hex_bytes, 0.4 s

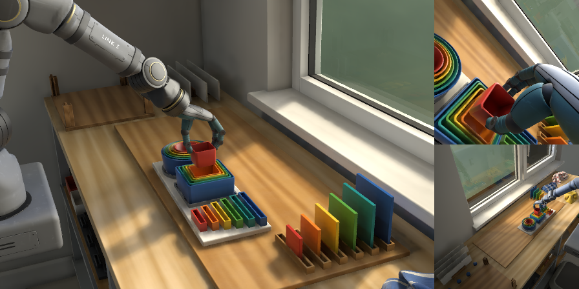R -55 513 1189, 4 100 0, 94 -3 35, 45, tips 13 11 105, 18 68 105, 4 69 105. Base. Camera 651, -2 39 92, 100 4 0

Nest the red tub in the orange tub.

7E17ED80D8127FB80D9ED800800800800800800800800800800800800
